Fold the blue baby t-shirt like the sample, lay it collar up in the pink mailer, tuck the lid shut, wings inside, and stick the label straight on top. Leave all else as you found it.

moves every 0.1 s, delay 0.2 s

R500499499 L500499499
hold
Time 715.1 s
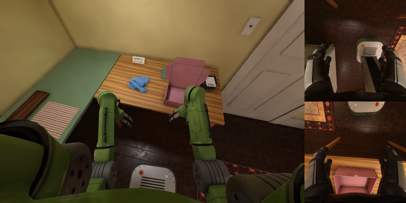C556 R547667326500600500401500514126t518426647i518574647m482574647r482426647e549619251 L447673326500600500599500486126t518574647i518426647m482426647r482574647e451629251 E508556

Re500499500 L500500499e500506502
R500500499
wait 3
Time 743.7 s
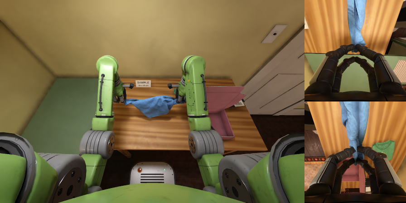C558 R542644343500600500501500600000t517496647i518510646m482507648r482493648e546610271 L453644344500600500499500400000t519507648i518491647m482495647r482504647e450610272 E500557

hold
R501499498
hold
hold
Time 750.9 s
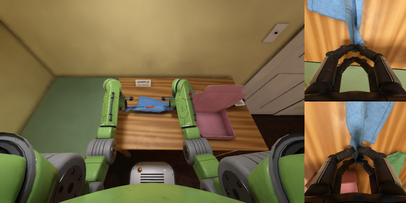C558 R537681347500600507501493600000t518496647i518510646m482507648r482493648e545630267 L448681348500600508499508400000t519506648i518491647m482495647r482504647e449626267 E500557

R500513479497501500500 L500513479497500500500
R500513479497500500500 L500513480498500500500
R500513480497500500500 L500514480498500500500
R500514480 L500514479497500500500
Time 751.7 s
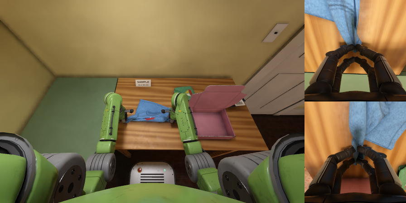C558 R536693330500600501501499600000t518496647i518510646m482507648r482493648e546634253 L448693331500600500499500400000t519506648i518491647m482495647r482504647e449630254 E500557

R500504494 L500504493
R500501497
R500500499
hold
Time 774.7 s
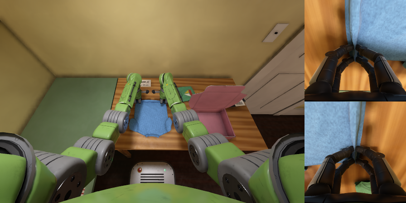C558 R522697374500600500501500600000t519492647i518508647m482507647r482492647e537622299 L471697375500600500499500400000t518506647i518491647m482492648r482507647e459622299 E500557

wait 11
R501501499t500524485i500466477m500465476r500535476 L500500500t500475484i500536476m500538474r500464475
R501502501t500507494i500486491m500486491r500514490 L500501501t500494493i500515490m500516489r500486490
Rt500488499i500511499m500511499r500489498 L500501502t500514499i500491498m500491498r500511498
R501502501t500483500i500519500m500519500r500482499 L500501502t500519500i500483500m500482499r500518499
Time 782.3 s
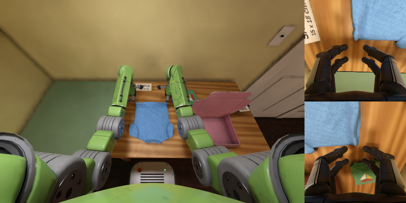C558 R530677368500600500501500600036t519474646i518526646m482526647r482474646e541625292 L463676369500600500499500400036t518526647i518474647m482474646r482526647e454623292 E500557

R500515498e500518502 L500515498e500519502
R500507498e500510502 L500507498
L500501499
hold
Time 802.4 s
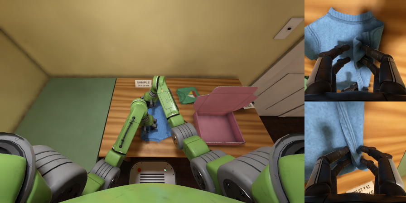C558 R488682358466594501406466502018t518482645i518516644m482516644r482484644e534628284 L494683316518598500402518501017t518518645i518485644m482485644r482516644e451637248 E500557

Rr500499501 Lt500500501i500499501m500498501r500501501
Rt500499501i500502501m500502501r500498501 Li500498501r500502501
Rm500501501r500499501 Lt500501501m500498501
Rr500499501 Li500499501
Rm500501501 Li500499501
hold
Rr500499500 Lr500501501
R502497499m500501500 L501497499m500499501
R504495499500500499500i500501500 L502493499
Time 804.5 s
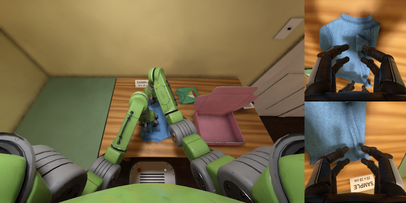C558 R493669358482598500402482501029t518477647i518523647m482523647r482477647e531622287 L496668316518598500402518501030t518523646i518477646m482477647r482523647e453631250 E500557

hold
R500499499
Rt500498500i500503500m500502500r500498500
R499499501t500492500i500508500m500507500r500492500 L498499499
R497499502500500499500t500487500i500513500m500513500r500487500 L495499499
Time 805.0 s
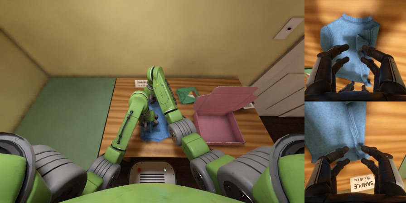C558 R493669358483599500402483501030t518477647i518523647m482524647r482477647e531622287 L496667316518598500402518501030t518523646i518477646m482477647r482523647e452631250 E500557

R494500504500500498500t500483500i500517500m500517500r500483500 L492499500
R492500505500500498500t500487500i500514500m500514500r500486500 L490498500
R492499505500500498500 L489498499
R493499505500500498500 L489498499
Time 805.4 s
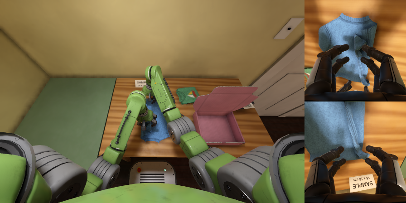C558 R490669360485599500401485501066t518459647i518540647m482540647r482460647e529620289 L492667316518598500402518501030t518523646i518477646m482477647r482523647e452630249 E500557

R493499505501500498500 L490498499
R493500504501500498500 L489499500
R494500504500500498500 L489499500
R494499505500500497500 L489499500
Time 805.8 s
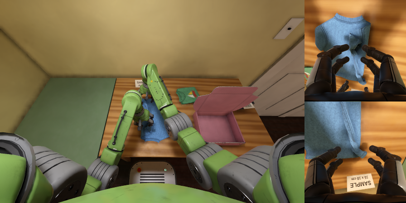C558 R487669362489599500401489501069t518458647i518543647m482543647r482457647e526618292 L487666316518598500402518501030t518523646i518477646m482477647r482523647e451630248 E500557

R495500504 L489499500
R495501504501500498500 L489499500
R496502503501500497500 L490499499
R496502503500500497500 L490500499
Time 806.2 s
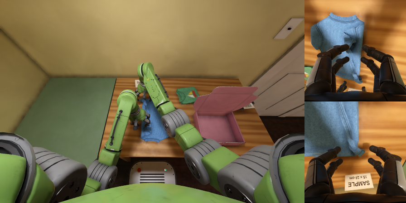C558 R485670365493600500400493501069t518458647i518543647m482543647r482457647e523615295 L482666317518598500402518501030t518523646i518477646m482477647r482523647e450630247 E500557

R496504503500500497500 L489500500
R495505503 L489500501
R496506503500500498500 L490500501
R497506502500500497500 L490499501
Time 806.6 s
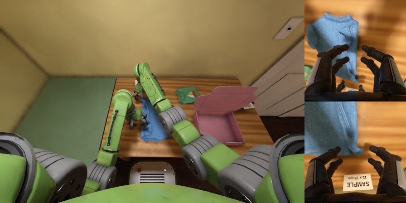C558 R483672366497600500400497501069t518458647i518543647m482543647r482457647e520613297 L477666317518598500402518501030t518523646i518477646m482477647r482523647e450630246 E500557

R498504502 L492499500
R499504501501500499500 L494500500
hold
hold
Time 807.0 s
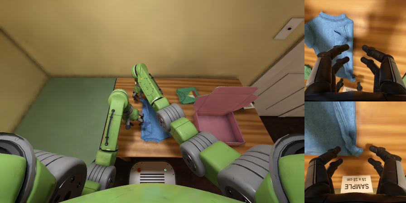C558 R482674367500600500400500501069t518458647i518543647m482543647r482457647e518612299 L474666318518598500402518501030t518523646i518477646m482477647r482523647e450630246 E500557

hold
hold
R500502499
R500505499
R500508499
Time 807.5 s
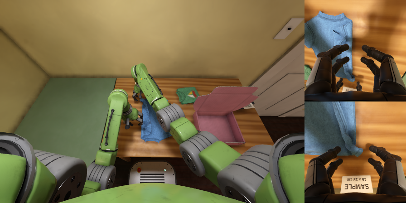C558 R482675368500600500400500501069t518458647i518543647m482543647r482457647e518612299 L474666318518598500402518501030t518523646i518477646m482477647r482523647e450630246 E500557

R500511499
R500513499
R501511499
R501509499
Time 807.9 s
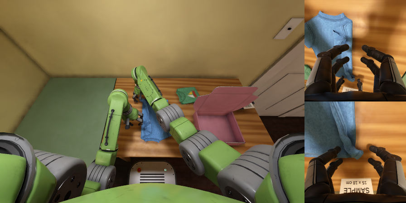C558 R482680368500600500400500501069t518458647i518543647m482543647r482457647e518613299 L474666318518598500402518501030t518523646i518477646m482477647r482523647e450630246 E500557

R501506499
R501503499
hold
hold
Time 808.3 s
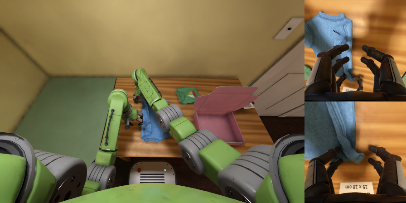C558 R482683368500600500400500501069t518458647i518543647m482543647r482457647e518614299 L474666318518598500402518501030t518523646i518477646m482477647r482523647e450630246 E500557

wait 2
R500498496
R501497493
R501496491
R502495490
R503495493
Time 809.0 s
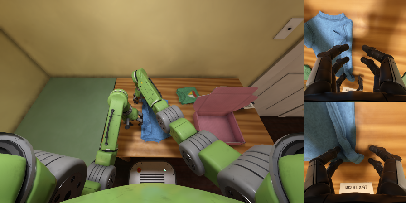C558 R482682366500600500400500501069t518458647i518543647m482543647r482457647e519615297 L474666318518598500402518501030t518523646i518477646m482477647r482523647e450630246 E500557

R505497497
R508498499
R510497500
R512498499
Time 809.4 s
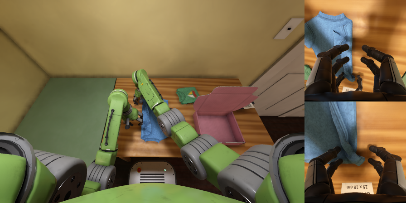C558 R483681364500600500400500501069t518458647i518543647m482543647r482457647e520617295 L474666318518598500402518501030t518523646i518477646m482477647r482523647e450630246 E500557

R513498499
R513498499
R512500499
R511501499 L500499499
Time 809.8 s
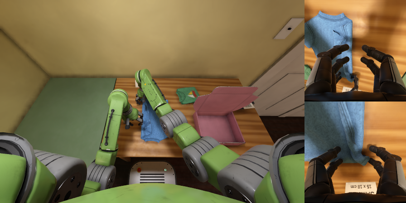C558 R488680364499600500400499501069t518458647i518543647m482543647r482457647e523618294 L474666318518598500402518501030t518523646i518477646m482477647r482523647e450630246 E500557

R510501499
R510502499
R510503499
R510504499
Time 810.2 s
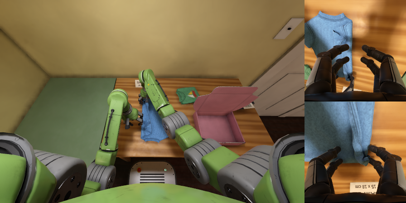C558 R493680364499600500400499501069t518458647i518543647m482543647r482457647e525620293 L474666318518598500402518501030t518523646i518477646m482477647r482523647e450629246 E500557

R510504499
R510504499
R509504499
R506504499
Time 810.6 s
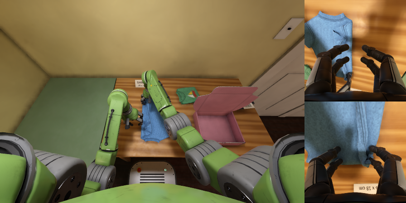C558 R497683364499600500400499501069t518458647i518543647m482543647r482457647e527621292 L474666318518598500402518501030t518523646i518477646m482477647r482523647e450629246 E500557

R504504499
hold
R502501499
Rm500499500
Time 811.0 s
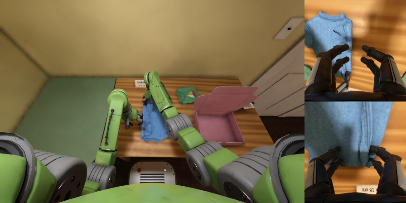C558 R499684364499600500400499501069t518458647i518543647m482544647r482457647e528622292 L474666318518598500402518501030t518523646i518477646m482477647r482523647e450630246 E500557

R501501499
hold
Rm500498500
R501498499
R501495499
R500491499m500498500
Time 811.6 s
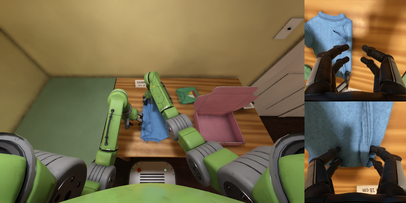C558 R499684364499600500400499501070t518457647i518543647m482543647r482457647e528622292 L474666318518598500402518501030t518523646i518477646m482477647r482523647e450630246 E500557

R499487499
R498485499500500499500m500499500
R498485498m500501500
R497485497m500501500
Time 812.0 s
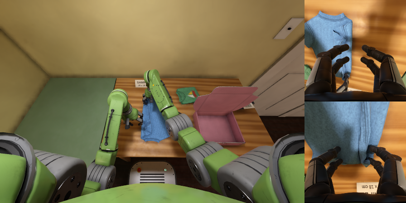C558 R499678364500600500400500501070t518457647i518543647m482542647r482457647e528621292 L474666318518598500402518501030t518523646i518477646m482477647r482523647e450629246 E500557

R497486497
R497489497
R498492497
R499495498
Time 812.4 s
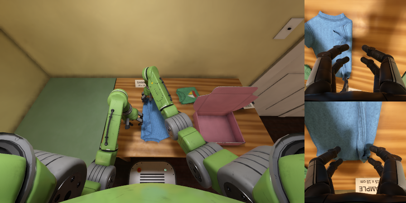C558 R497674363500600500400500501070t518457647i518543647m482543647r482457647e527619292 L474666318518598500402518501030t518523646i518477646m482477647r482523647e450630246 E500557

R500497499
hold
hold
R506497495t500501500i500498500m500498500r500501500
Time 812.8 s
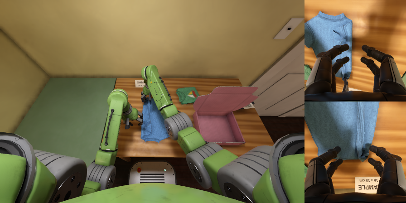C558 R497672363500600500400500501070t518457647i518543647m482543647r482457647e527619292 L474666318518598500402518501030t518523646i518477646m482477647r482523647e450629246 E500557

R513494491t500507500i500493500m500493500r500507500
R519492487t500512500i500488500m500488500r500512500
R523490483t500512500i500488500m500488500r500512500
R525491481t500512500i500488500m500488500r500512500
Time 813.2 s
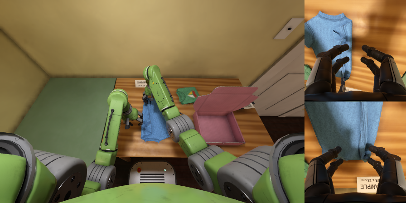C558 R503670359500600500400500501054t518466647i518535647m482535647r482465647e530620288 L474666318518598500402518501030t518523646i518477646m482477647r482523647e450629246 E500557

R524493480t500504499i500496499m500496499r500505499
R522497479t500513496i500482495m500482495r500519495
R521499478t500504500i500496500m500496500r500504500
R520500477i500497501m500497501r500502501
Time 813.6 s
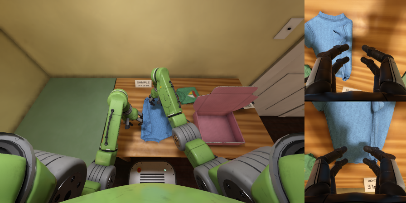C558 R513667350500600501400500501028t518478645i518522645m482522645r482479645e535623280 L474666318518598500402518501030t518523646i518477646m482477647r482523647e450630246 E500557

R520500477t500507499i500491498m500491498r500510498
R519500476t500499501i500501501m500501501r500499501
R519501475
R518502474t500495501
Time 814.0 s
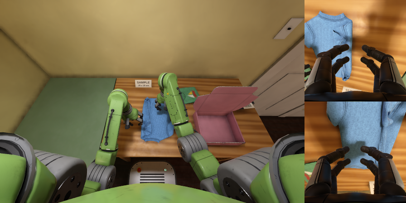C558 R520667341500600501400500501019t518482645i518517645m482517644r482484645e540625269 L474666318518598500402518501030t518523646i518477646m482477647r482523647e450630246 E500557

R517503472
R517504471r500498500
R516504471m500501500
R514505471
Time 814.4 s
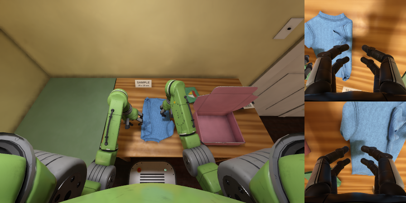C558 R528668330500600501400500501029t518477646i518522647m482522647r482478647e544627257 L474666318518598500402518501030t518523646i518477646m482477647r482523647e450630246 E500557

R513506471
R511506475
R507505482
R503503490
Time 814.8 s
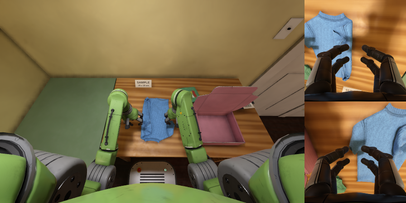C558 R533671318500600501400500501029t518477646i518522647m482523647r482477647e547629245 L474666318518598500402518501030t518523646i518477646m482477647r482523647e449630247 E500557

hold
hold
hold
L504499506500500501500m500501500
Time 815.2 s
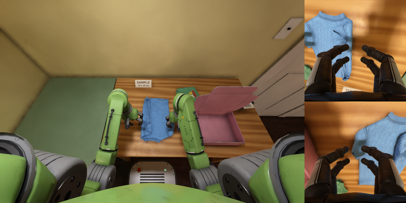C558 R534672316500600500400500501029t518477646i518522647m482523647r482477647e548629243 L474666318518598500402518501030t518523646i518477646m482477647r482523647e450630247 E500557

L508499514t500497499i500505499m500506498r500494498
L512499522500500502500t500499500i500500501m500501500r500499500
L515500528500500503500t500497500i500504499m500504499r500496499
L518499530501500503500t500501501i500498501m500497501r500503501
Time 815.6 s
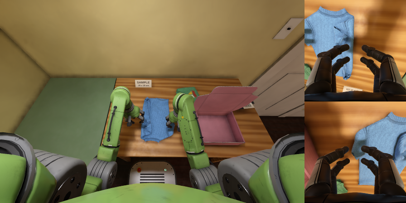C558 R534672316500600500400500501029t518477646i518522647m482523647r482477647e548629243 L477666324516599499401516501026t518522646i518479646m482480646r482520646e451629253 E500557

L519499528501500502500
L520499526501500502500
L520499525501500503500
L521499523
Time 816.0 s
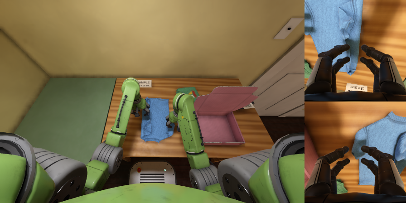C558 R534672316500600500400500501029t518477646i518522647m482523647r482477647e548629243 L485666336511599499401511501028t518522647i518478647m482478647r482522646e456627267 E500557

L522499522501500502500
L523500521501500502500
L524502519501500502500
L526503518501500502500
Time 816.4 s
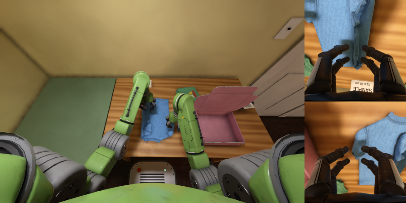C558 R534672316500600500400500501029t518477646i518522647m482523647r482477647e548629242 L496667348507600499400507501029t518522647i518478647m482477647r482522646e462624278 E500557

L527504518
L527506517501500501500
L528507516501500501500
L530508515501500501500
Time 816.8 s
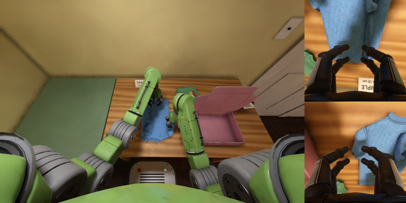C558 R534672316500600500400500501029t518477646i518522647m482523647r482477647e548629242 L507669356504600499400504501029t518522647i518478647m482477647r482522646e470620287 E500557

L530509514501500502500
L531510513
L531510511501500501500
L526508508501500501500
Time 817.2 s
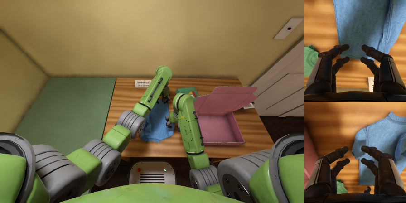C558 R534672315500600500400500501029t518477646i518522647m482523647r482477647e548629242 L519673361501600499400501501029t518522647i518478647m482477647r482522646e479614295 E500557

L518506505
L509503502
hold
L499499499501500500500
